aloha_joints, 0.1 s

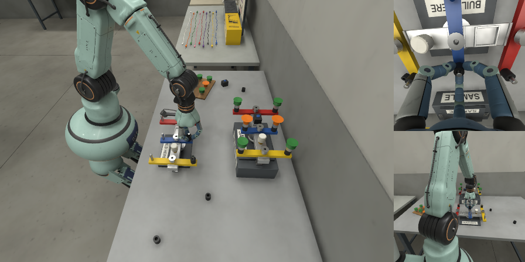R joints 18 12 122 5 37 -79, 355 -122 103, 0 0 -100, 55 84 0, 16, tips 0 -16 146, 14 8 146, -14 8 146. Torso joints 246. Base. Camera 451 -675 723, -8 68 -73, 100 8 -3
[0.319, 0.203, 2.136, 0.080, 0.648, -1.371, 0.11, 0.000, -0.016, 0.146, 0.014, 0.008, 0.146, -0.014, 0.008, 0.146, 0.246, 0.000, 0.000, 0.000]

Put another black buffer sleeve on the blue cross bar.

[0.318, 0.213, 2.139, 0.082, 0.635, -1.372, 0.01, 0.000, -0.012, 0.144, 0.009, 0.005, 0.144, -0.008, 0.005, 0.143, 0.246, 0.000, 0.000, 0.000]
